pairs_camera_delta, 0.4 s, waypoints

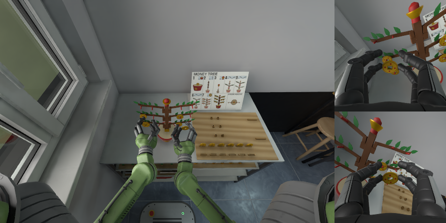R 82 79 698, 5 -77 63, 86 -29 -42, 34, tips 18 -25 147, 18 25 147, -18 26 147, -18 -26 147. L -100 58 700, -6 -69 72, 89 28 35, 34, tips 18 25 147, 18 -25 147, -18 -26 147, -18 26 147. Base. Head 0 52. Camera 890, 0 -61 -79

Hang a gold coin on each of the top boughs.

R: position x=-23 y=-56 z=-32 rotation rx=+0.8 ry=+6.9 rz=-10.1 grip=+1 thumb thumb_x=+0 thumb_y=+0 thumb_z=+0 index index_x=+0 index_y=+0 index_z=+0 middle middle_x=+0 middle_y=-11 middle_z=-3 ring ring_x=+0 ring_y=+11 ring_z=-3 | L: position x=-23 y=-40 z=-43 rotation rx=+7.1 ry=-2.9 rz=+8.1 grip=+1 thumb thumb_x=+0 thumb_y=+0 thumb_z=+0 index index_x=+0 index_y=+0 index_z=+0 middle middle_x=+0 middle_y=+10 middle_z=-3 ring ring_x=+0 ring_y=-11 ring_z=-3 | base forward=+0 left=+0 turn_left=+0.0
